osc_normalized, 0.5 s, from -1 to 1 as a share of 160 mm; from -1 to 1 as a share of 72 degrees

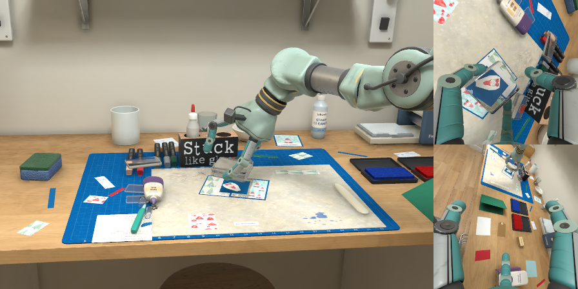R 408 -19 232, 30 81 -51, 95 -32 5, 142, tips 0 -82 147, 71 41 147, -71 41 147. L 584 625 64, 22 50 -84, 34 77 55, 78, tips 0 46 146, 44 -21 146, -42 -20 146. Camera -441 781 446, 94 -12 -32, -12 -99 2

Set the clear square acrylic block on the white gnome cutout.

[0.000, 0.000, 0.000, 0.000, 0.000, 0.000, -1.00, 0.000, 0.000, 0.000, 0.000, 0.000, 0.000, 0.000, 0.000, 0.000, 0.000, 0.003, -0.132, 0.000, 0.000, 0.000, 0.11, 0.000, 0.000, 0.000, 0.000, 0.000, 0.000, 0.000, 0.000, 0.000]
